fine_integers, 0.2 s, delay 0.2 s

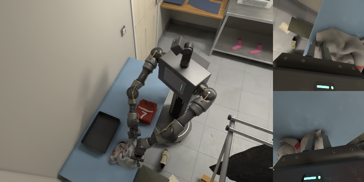R 595 34 16, 15 13 -98, -90 42 -9, 24. L 709 197 17, 33 8 -94, 59 -79 14, 21. Base. Camera 773 439 1573, -28 -44 -85, -78 63 -6
59480,3373,1607,-15967,24720,360,2391,70874,19690,1712,28981,9961,5260,2117,0,0,0

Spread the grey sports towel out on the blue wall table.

60029,3240,1272,-15962,24713,349,1724,71190,19281,1394,28984,9962,5255,1448,4,0,-3
